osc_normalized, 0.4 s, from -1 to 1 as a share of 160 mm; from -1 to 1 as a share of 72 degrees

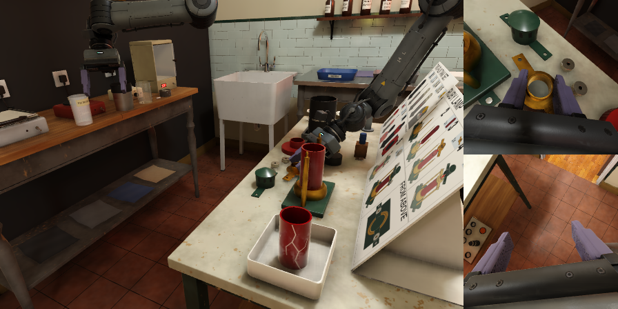R 455 -474 251, 44 37 -82, 64 -77 0, 94. L 276 75 29, 51 -61 -60, -77 -64 0, 41. Base. Camera 1062 279 415, -80 -44 -40, -46 89 -4

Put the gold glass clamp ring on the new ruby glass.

[0.000, 0.000, 0.000, 0.000, 0.000, 0.000, -1.00, 0.001, -0.001, 0.061, 0.000, 0.000, 0.000, 0.33, 0.000, 0.000, 0.000]
